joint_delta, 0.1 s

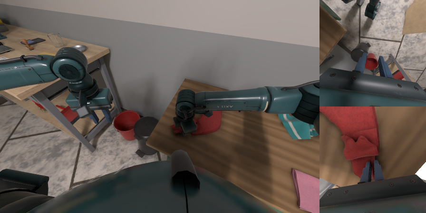R joints 84 20 -105 102 -106 81 153, 413 -57 815, 9 -12 -99, -93 -38 -4, 10. L joints 93 69 -91 132 93 -91 79, 333 253 948, 0 0 -100, -27 96 0, 34. Torso joints 368. Base. Camera 108 12 1295, 67 10 -73, 15 -99 0

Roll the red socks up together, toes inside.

R498495500488503500492490 L500500500499500500499500 B500500500
